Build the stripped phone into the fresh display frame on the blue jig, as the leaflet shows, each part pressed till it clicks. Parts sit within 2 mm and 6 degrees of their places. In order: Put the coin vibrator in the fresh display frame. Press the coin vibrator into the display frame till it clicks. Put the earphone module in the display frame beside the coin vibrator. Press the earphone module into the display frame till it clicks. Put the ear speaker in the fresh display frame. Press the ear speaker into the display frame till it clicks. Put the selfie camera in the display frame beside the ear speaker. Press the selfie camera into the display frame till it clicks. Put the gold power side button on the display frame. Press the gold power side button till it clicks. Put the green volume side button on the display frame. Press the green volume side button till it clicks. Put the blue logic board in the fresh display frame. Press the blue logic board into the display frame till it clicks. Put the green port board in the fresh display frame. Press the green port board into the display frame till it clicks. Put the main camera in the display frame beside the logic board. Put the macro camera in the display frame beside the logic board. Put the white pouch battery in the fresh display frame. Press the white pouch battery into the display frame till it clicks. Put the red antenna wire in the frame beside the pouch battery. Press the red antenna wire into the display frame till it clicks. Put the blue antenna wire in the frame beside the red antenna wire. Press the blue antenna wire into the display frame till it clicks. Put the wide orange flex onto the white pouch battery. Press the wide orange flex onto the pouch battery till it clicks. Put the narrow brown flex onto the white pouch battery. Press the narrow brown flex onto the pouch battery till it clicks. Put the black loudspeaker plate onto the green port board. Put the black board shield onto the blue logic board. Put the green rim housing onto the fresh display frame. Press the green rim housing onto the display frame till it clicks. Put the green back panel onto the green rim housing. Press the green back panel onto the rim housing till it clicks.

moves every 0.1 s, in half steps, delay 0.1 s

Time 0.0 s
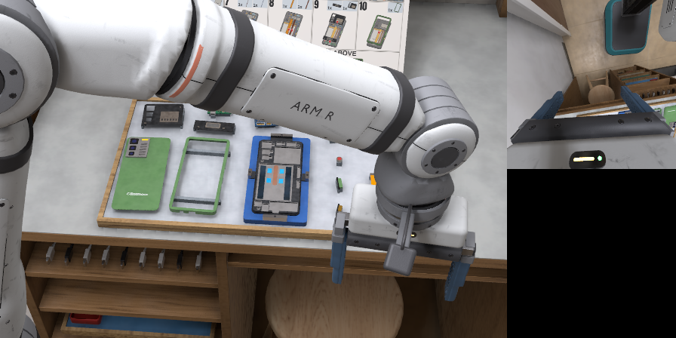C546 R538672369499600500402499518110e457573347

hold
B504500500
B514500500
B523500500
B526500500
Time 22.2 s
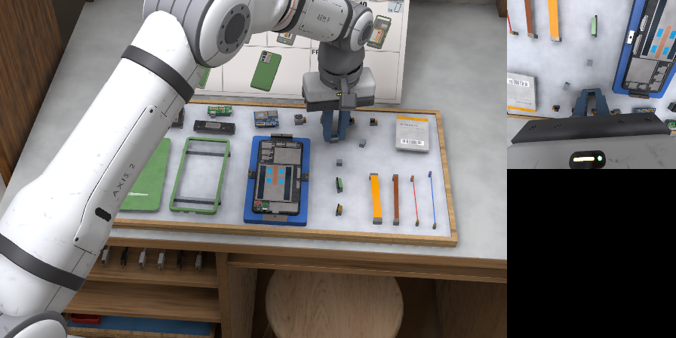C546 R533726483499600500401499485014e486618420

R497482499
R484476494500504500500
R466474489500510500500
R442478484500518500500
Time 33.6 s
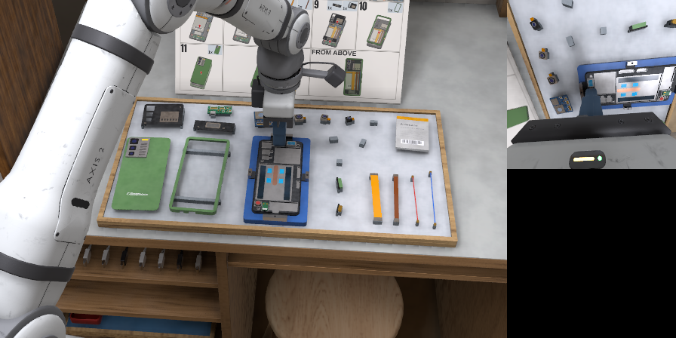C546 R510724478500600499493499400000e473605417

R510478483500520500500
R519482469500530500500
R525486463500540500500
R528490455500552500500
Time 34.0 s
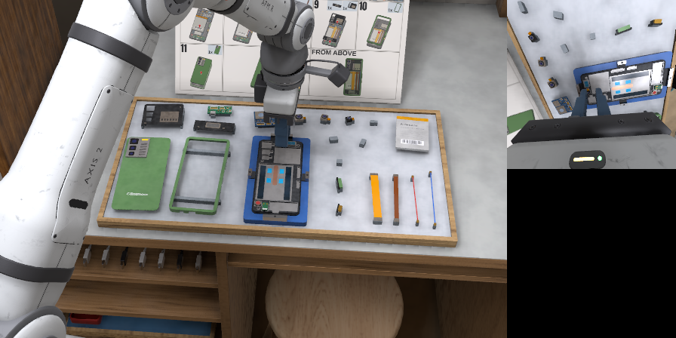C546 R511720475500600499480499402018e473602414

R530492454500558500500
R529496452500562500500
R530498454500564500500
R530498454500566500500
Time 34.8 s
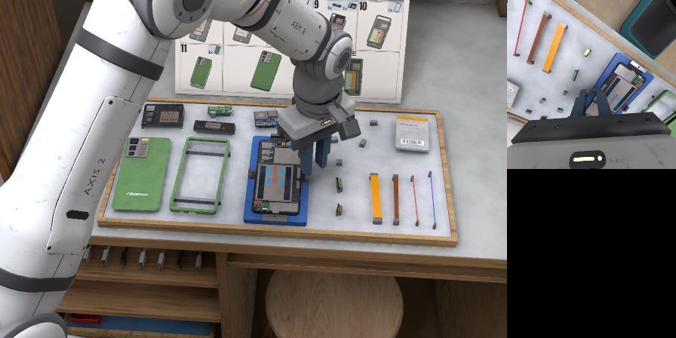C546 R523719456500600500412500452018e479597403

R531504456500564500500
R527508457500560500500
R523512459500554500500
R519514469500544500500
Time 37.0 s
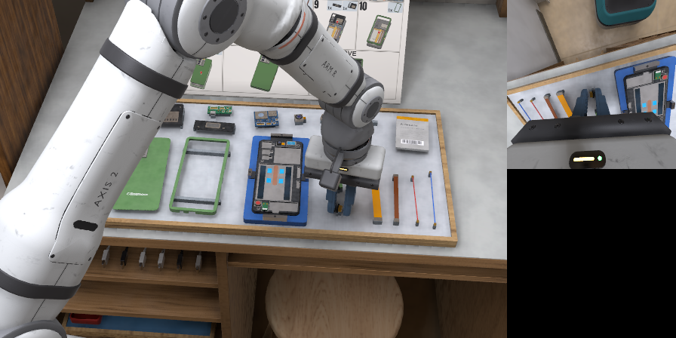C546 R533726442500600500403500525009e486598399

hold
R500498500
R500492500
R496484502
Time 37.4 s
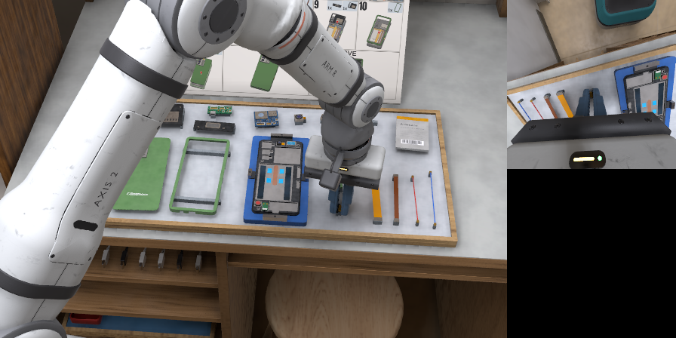C546 R533726442500600500403500525006e486598399

R485474511500496500500
R470472522500492500500
R454478538500486500500
R442490546500482500500
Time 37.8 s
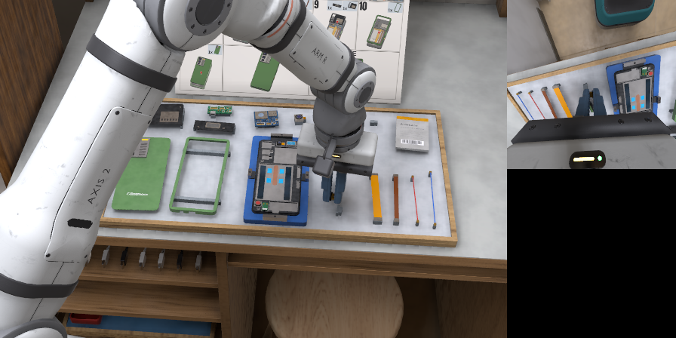C546 R529721445500600500402500521006e483596398

R443502543499482503500
R454510534501486502500
R474512520501490502500
R487512510500492500500
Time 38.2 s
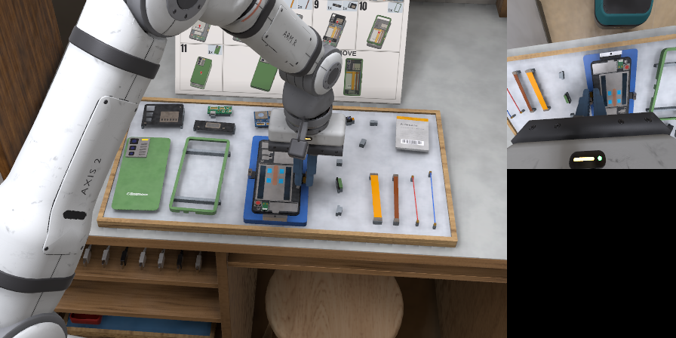C546 R518722453500600499400500510006e477595403

R495508504
hold
hold
hold
R502502499
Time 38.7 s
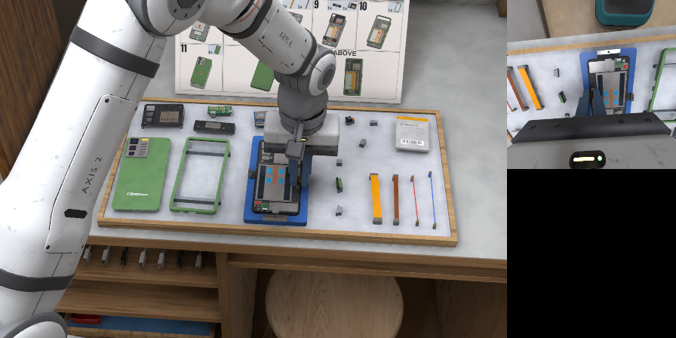C546 R517723454500600499400500507006e477596404

R500508500
R500508500
R500506500500500500510
R499504498500500500505
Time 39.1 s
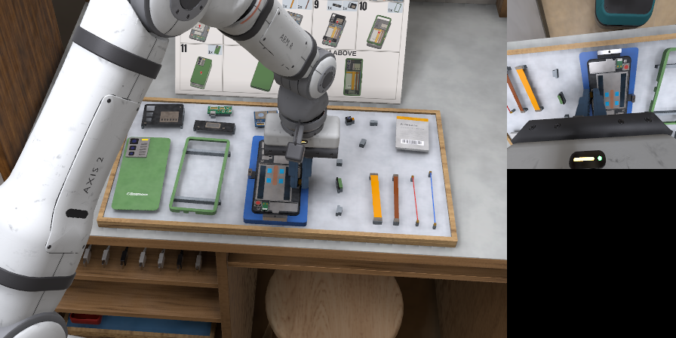C546 R517724454500600499400500507006e477597405

R499502498
hold
R500498500
R500494500
R500490500500500500489
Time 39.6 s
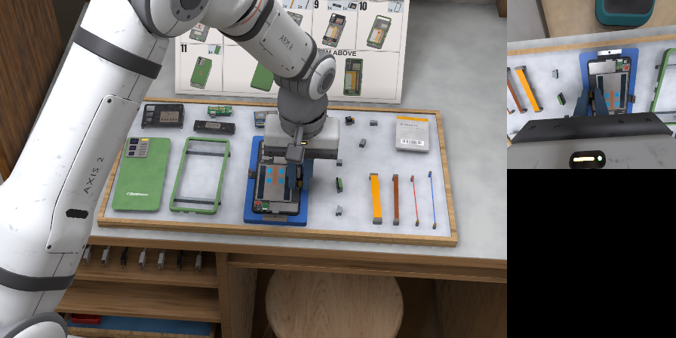C546 R517725454500600499400500507011e477597405

R499492503
R497496503
R497500503
hold
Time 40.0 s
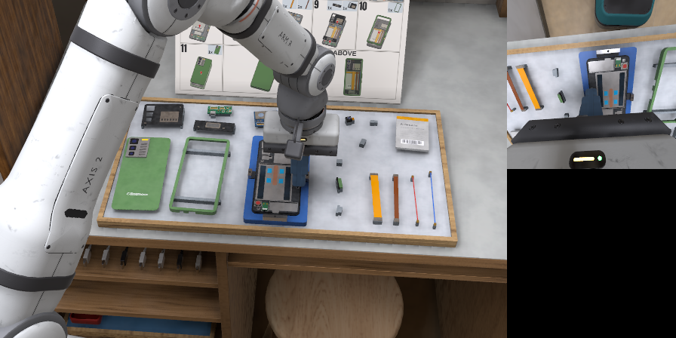C546 R517723454500600499400500507000e477596404

R500506500
R500512500
R500512500
hold
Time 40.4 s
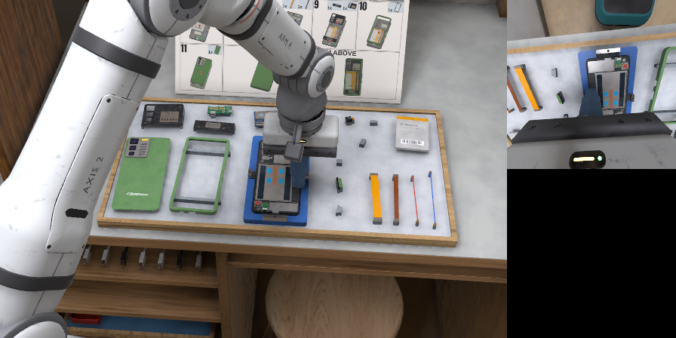C546 R517724454500600499400500507000e477597405

hold
hold
R500494500
R503484501500500500518
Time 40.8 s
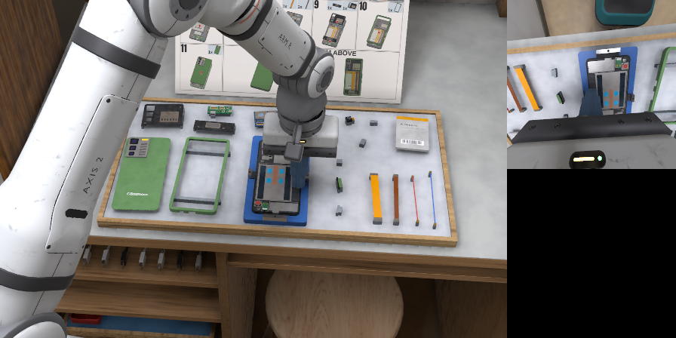C546 R517724454500600499400500507000e477597405

R515476504500496500500
R534476507500492500500
R555486515500490500500
R567498518500488500500
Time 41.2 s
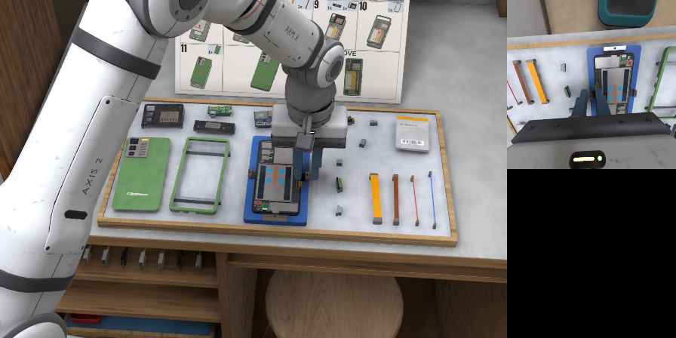C546 R521720455500600499400500504018e478596404

R560508517500486500500
R546514510500488500500
R527514506502492499500
R512512503502494499500
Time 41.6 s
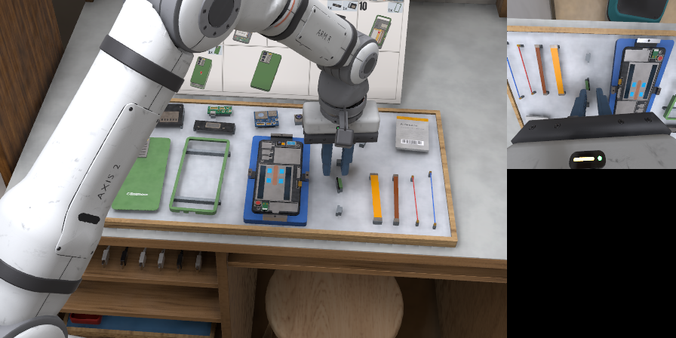C546 R532722458499600499400499495018e484602406

R505506502
hold
hold
hold
R499508498
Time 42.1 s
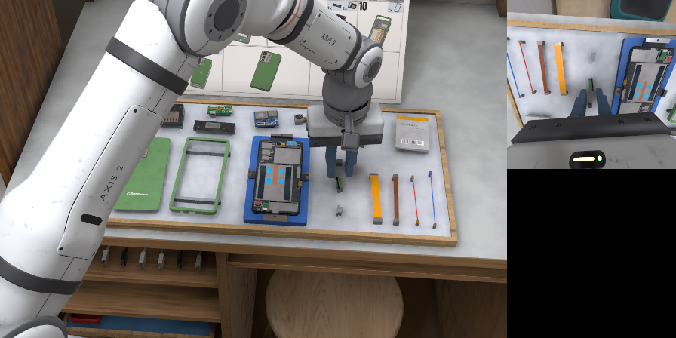C546 R534723459500600500400500493018e485604406

R499516498
R500516500
R500510500
hold
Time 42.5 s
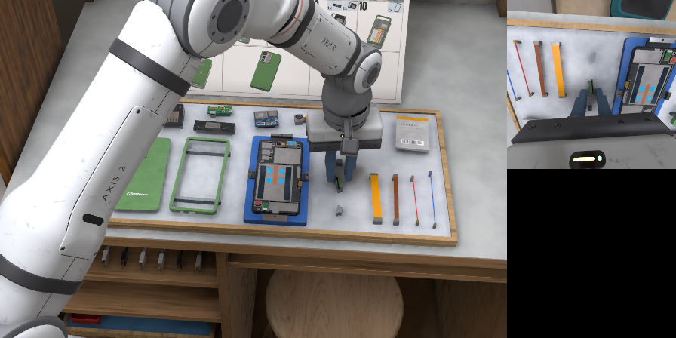C546 R534726459500600500400500493018e486605407

hold
R500500500500500500482
hold
hold
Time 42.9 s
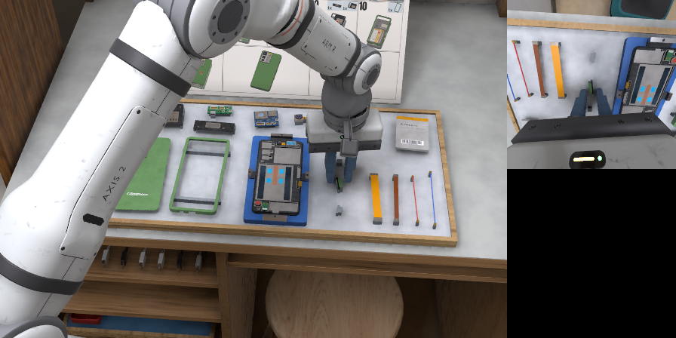C546 R533726459500600500400500493016e486605407

R500498500
hold
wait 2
R500492500
R498484501
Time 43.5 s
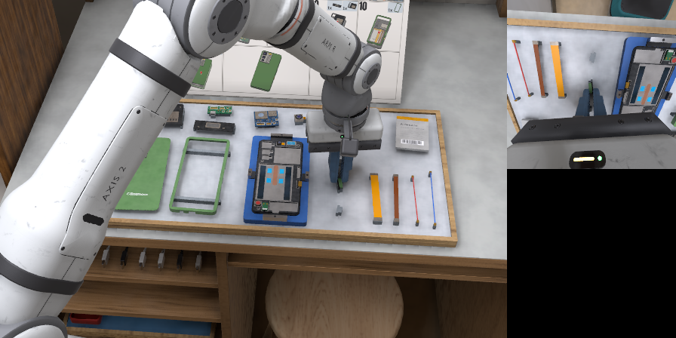C546 R533726459500600500400500493006e486605407

R486476504500502500500
R471474509500506500500
R453478517500512500500
R439488521500514500500
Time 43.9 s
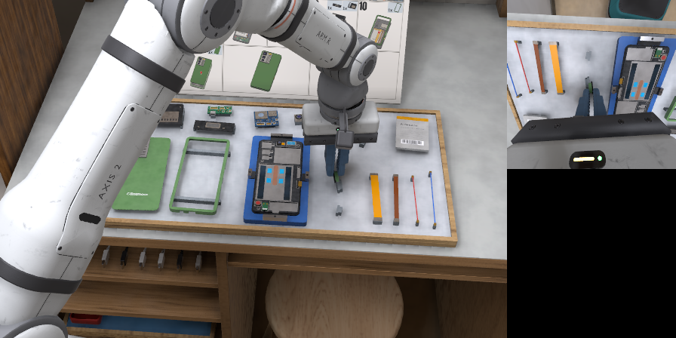C546 R531722460500600500400500495006e484602406

R441502520498514501500
R454510514498512501500
R473512508500508500500
R486510504501506502500
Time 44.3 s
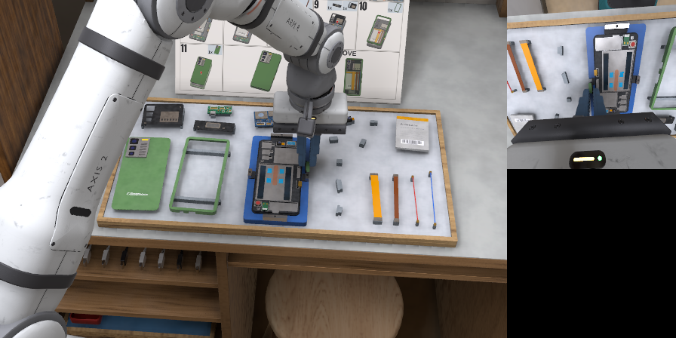C546 R520721463500600499400500505006e478600408

hold
R500504500
hold
hold
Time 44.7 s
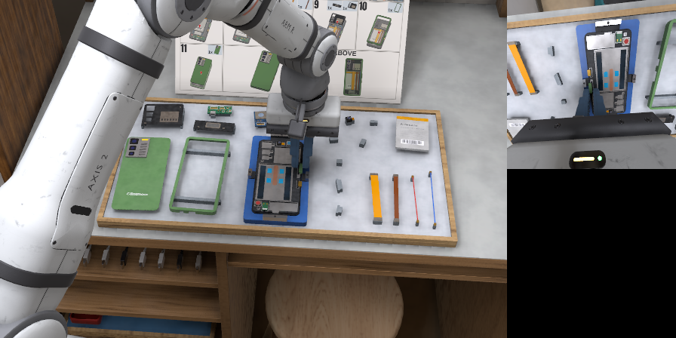C546 R518723464499600499400499507006e477600409

R500502500
R500506500
R500508500
R500508500501500497510
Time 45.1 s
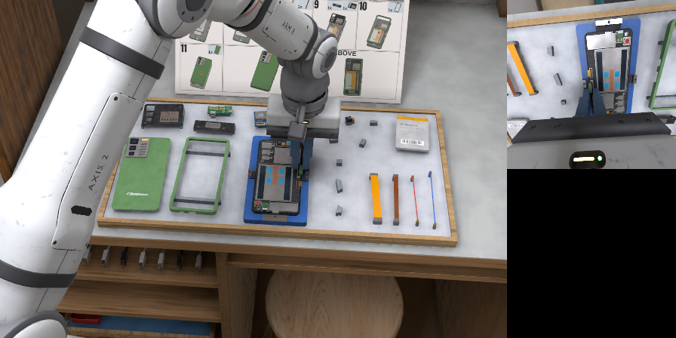C546 R518724464499600499400499507006e478601409

R500504500501500497505
R500500500500500500500
R500500500
hold
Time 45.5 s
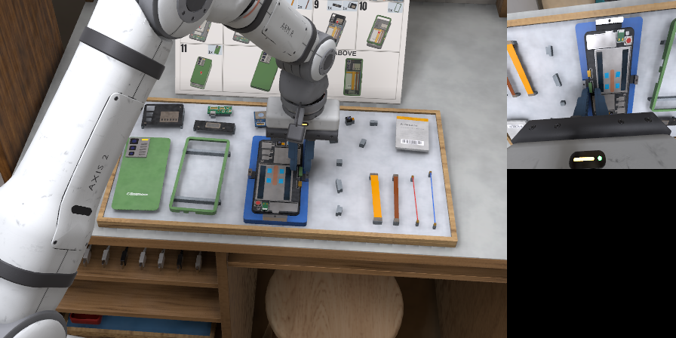C546 R518725464500600500400500507011e478601410

R499494498
R499490498500500500489
R497492488
R494496481
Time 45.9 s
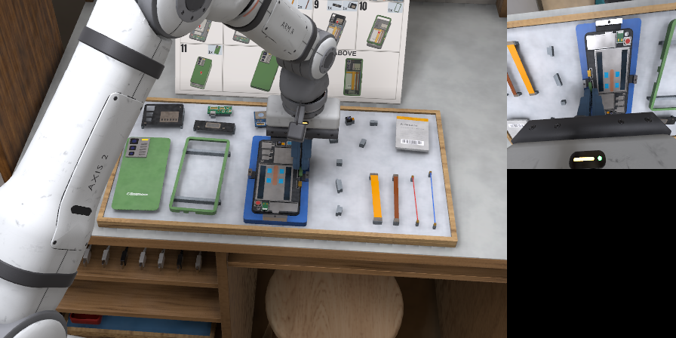C546 R518724464500600500400500507000e478601409

R495498485
R499500492
R502508499
R502512499
